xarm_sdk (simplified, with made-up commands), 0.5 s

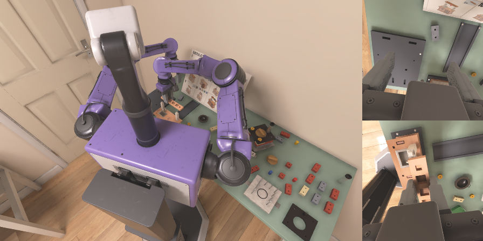R 443 123 190, 0 -1 -100, 91 -41 0, 25. L 653 176 165, 1 0 -100, -42 -91 0, 94. Base. Camera -181 -202 865, 58 24 -78, 33 -94 -5
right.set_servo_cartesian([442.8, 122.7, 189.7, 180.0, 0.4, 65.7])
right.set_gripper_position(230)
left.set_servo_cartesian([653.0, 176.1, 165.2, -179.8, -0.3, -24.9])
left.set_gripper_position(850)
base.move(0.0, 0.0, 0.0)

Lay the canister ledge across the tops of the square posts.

right.set_servo_cartesian([437.1, 140.7, 166.8, 179.8, 0.0, 65.2])
right.set_gripper_position(0)
left.set_servo_cartesian([653.1, 175.6, 165.1, -179.8, -0.3, -24.9])
